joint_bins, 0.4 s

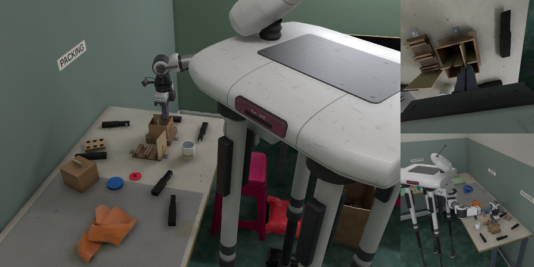R joints 56 103 -94 111 -79 82 14, 705 -5 107, 0 0 -100, 64 -77 0, 1. Torso joints 614. Base. Camera -415 649 915, 66 -49 -57, -60 -80 -2

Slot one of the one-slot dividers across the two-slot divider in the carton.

128 127 126 128 126 127 128 0 128 128 128 128
